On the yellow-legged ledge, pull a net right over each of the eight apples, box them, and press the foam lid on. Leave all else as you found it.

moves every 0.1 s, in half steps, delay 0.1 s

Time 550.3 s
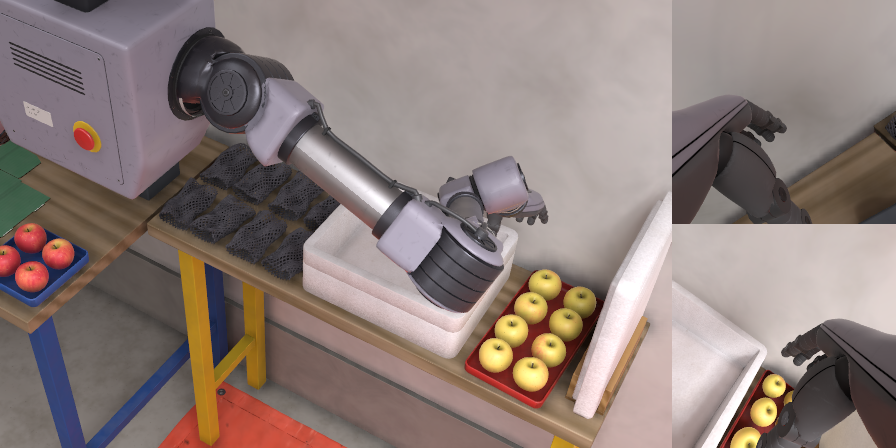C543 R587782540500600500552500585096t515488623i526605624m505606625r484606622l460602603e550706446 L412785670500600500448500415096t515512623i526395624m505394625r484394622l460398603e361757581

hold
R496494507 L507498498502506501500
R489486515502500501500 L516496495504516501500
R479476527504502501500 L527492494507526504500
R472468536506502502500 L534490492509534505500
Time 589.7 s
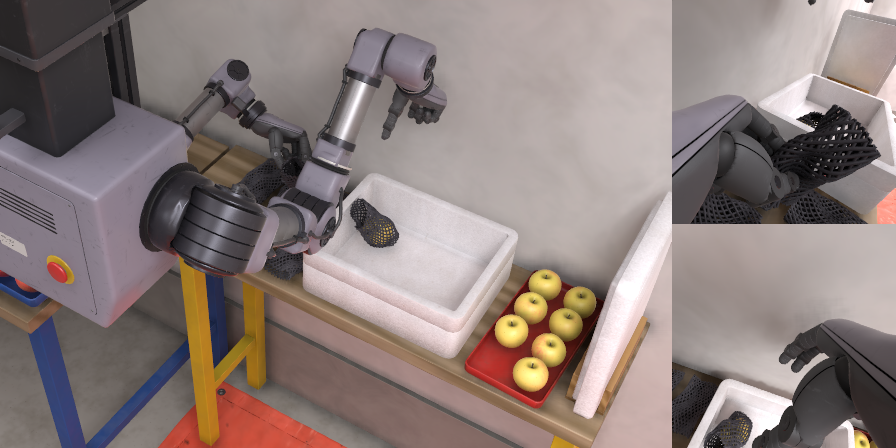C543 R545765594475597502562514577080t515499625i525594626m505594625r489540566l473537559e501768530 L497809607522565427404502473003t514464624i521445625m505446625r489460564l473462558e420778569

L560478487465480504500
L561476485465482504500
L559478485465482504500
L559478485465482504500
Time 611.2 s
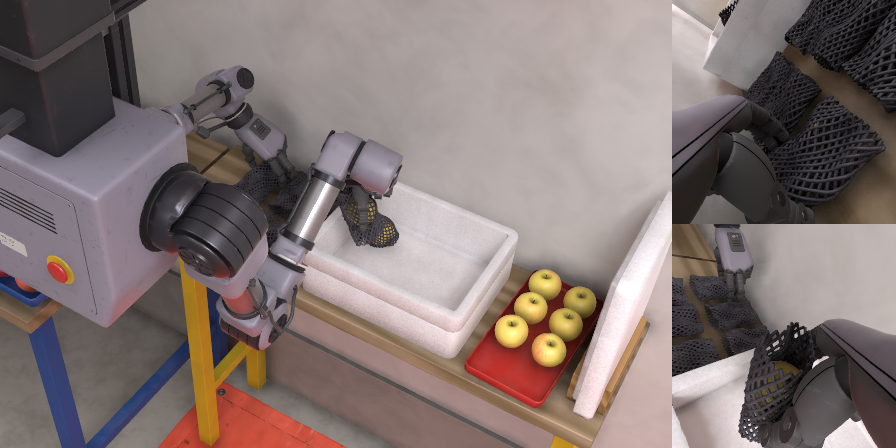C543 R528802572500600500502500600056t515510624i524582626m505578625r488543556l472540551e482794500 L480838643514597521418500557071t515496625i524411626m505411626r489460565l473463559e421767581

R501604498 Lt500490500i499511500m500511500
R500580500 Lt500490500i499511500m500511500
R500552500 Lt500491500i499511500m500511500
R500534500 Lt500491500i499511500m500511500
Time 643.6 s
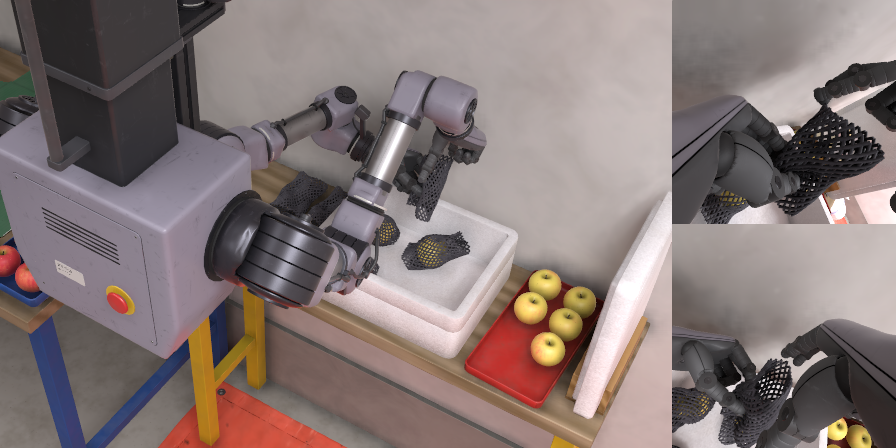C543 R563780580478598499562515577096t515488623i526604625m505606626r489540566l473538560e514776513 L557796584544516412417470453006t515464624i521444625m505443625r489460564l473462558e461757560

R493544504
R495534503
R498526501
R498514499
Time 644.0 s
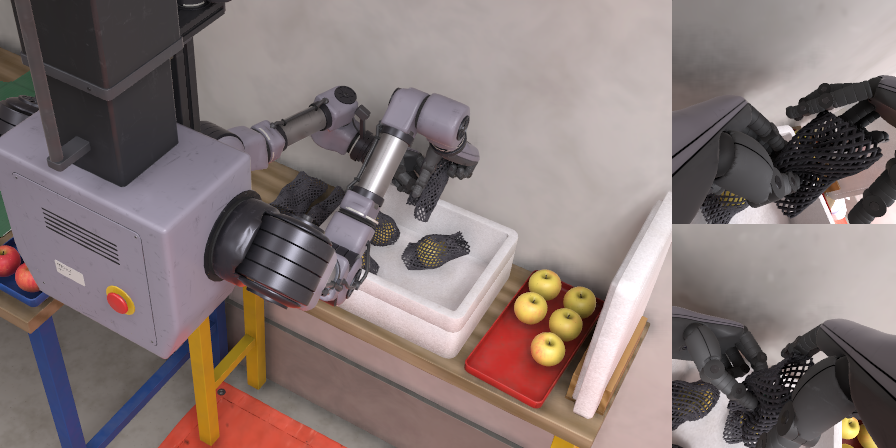C543 R562787581478598499562515577096t515488623i526604625m505606626r489540566l473538560e512778511 L557796584544516412417470453006t515464624i521444625m505443625r489460564l473462558e461757560

hold
R500500500
hold
Rt500503501i500498501m500499500
Rt500506502i499495501m500495500
Rt500509501i499492500m500492499
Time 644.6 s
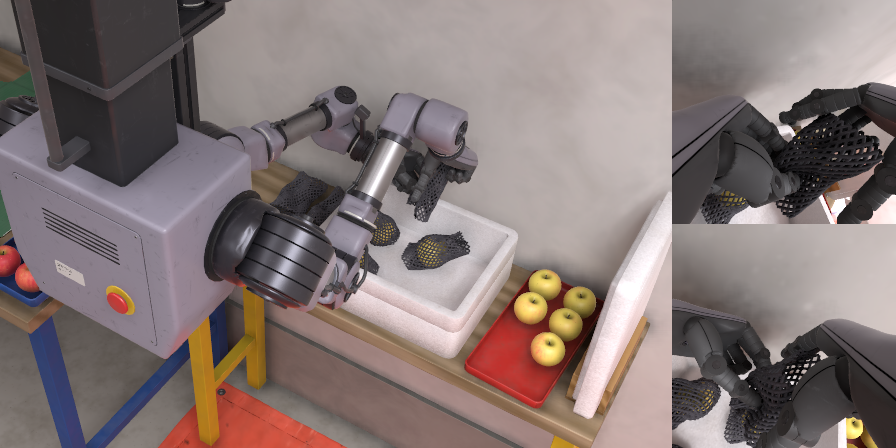C543 R561789581478598499562515577096t515489623i526603625m505605626r489540566l473538560e511779510 L557796584544516412417470453006t515464624i521444625m505443625r489460564l473462558e461757560

Rt500511501i499491500m500490500
Rt500511500i499490500m500490500
Rt500510500i499490500m500490501
Rt500510500i499490500m500489500
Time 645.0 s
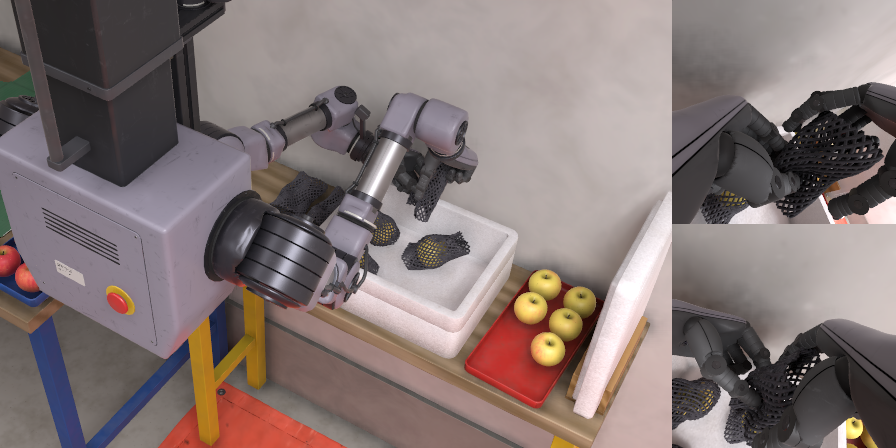C543 R562789581478598499562515577071t515504625i524588626m505591626r489540566l473538560e511779510 L557796584544516412417470453006t515464624i521444625m505443625r489460564l473462558e461757560

Rt500510500i499490500m500489500
Rt500510500i499490500m500489500
Rt500509500i499490500m500489500
Rt500509500i499489500m500489500
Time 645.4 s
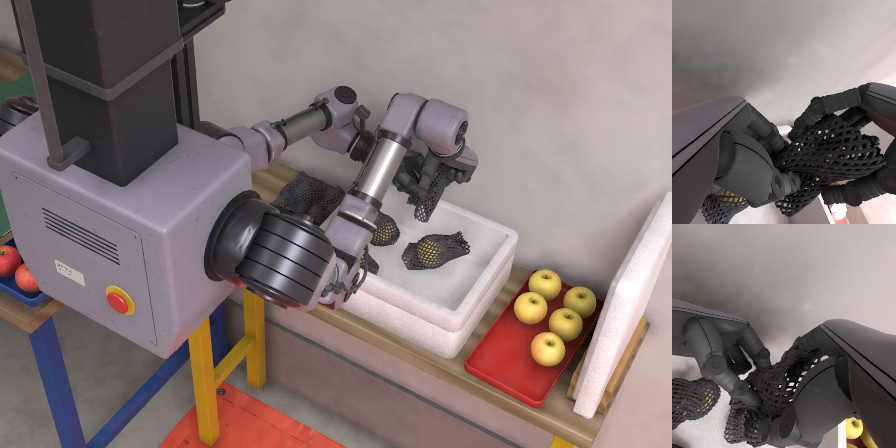C543 R562789581478598499562515577046t515516625i523576626m505577626r489540566l473538560e511779510 L557796584544516412417470453006t515464624i521444625m505443625r489460564l473462558e461757560

Rt500509500i499489500m500489500
Rt500510500i499489500m500489500
Rt500511499m500489499
Rt500512499i499493499m500494499
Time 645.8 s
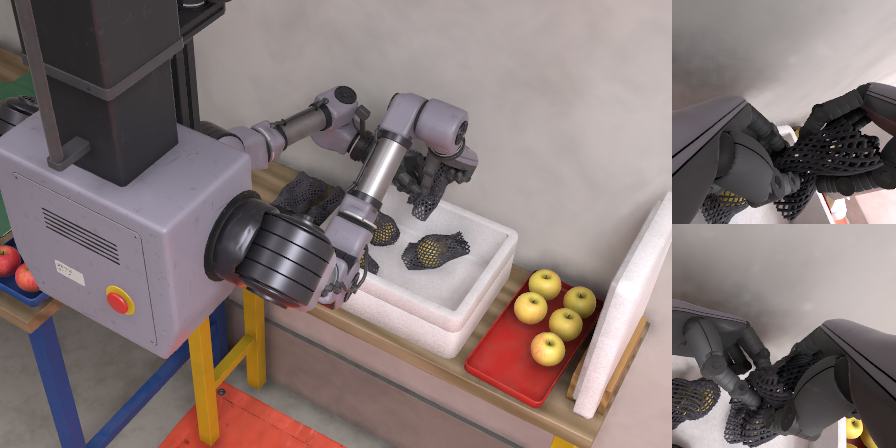C543 R562789581478598499562515577024t515526625i522564626m505565626r489540566l473538560e511779510 L557796584544516412417470453006t515464624i521444625m505443625r489460564l473462558e461757560

Rt500505500m500495500
Rt500503500
Rt500500499m500499500
Rt501517494i499491497m500493496r500500498l500500498
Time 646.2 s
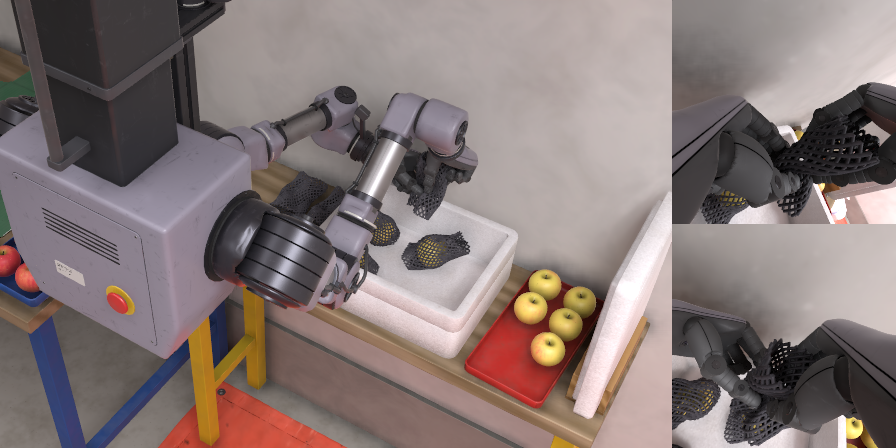C543 R562789581478598499562515577010t515533624i521559625m505558625r489540566l473538560e511779510 L557796584544516412417470453006t515464624i521444625m505443625r489460564l473462558e461757560

Rt503529487i499484494m500487493r500500497
Rt504529487i499485494m500486493r500500497l500500497
Rt503524489m500490495r500500497
Rt503521491i499487495m500491496r500500497l500500498
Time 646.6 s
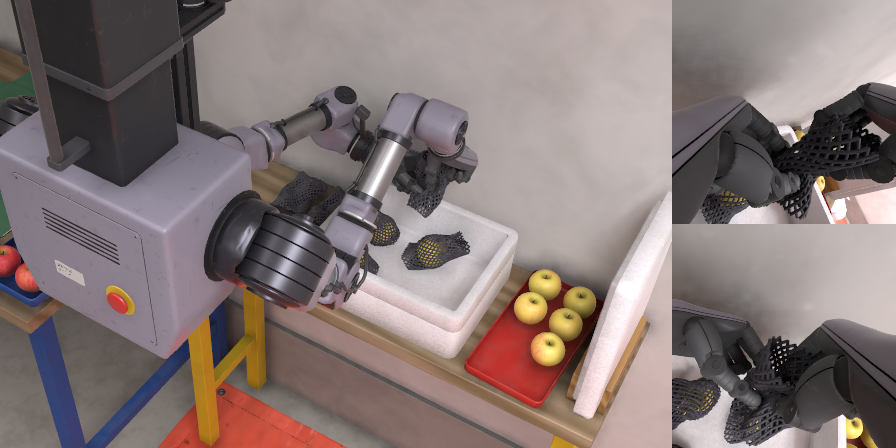C543 R562789581478598499562515577001t515540622i521556625m505554623r489540563l473538557e511779510 L557796584544516412417470453006t515464624i521444625m505443625r489460564l473462558e461757560

Rt502518493i499488496m500493497r500500497l500500498
Rt502514495i499491497m500494498r500500497l500500498
Rt501508498i499493498m500497499r500501497l500500498 Li500500501m500499500
R501500498t501506499i500494499m500498500r500501497l500501498 Lt500509501i501491502m500490501r500500501l500501501
